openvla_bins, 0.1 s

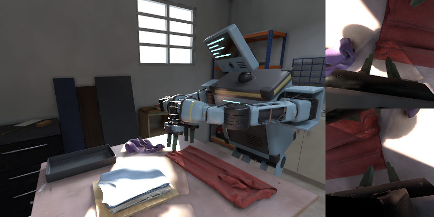R 151 180 964, -1 100 7, -55 -7 83, 36. L 47 202 897, -10 99 9, 56 13 -82, 36. Base. Camera 1330, -2 -98 -22

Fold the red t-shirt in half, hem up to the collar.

128 136 130 128 128 128 83 128 136 130 128 128 128 83 128 128 128
